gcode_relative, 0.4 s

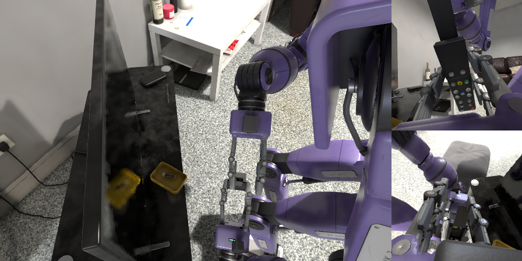R 197 162 295, -26 78 -57, 96 22 -14, 46. L 211 122 161, 27 -86 44, -96 -23 14, 49. Camera 213 422 801, 24 -55 -80, -91 -41 1

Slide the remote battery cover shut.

T1 G91 G1 X0.6 Y-23.8 Z-35.8
T2 G91 G1 X0.0 Y0.1 Z0.0 A0.0 B0.0 C0.0 S39.6
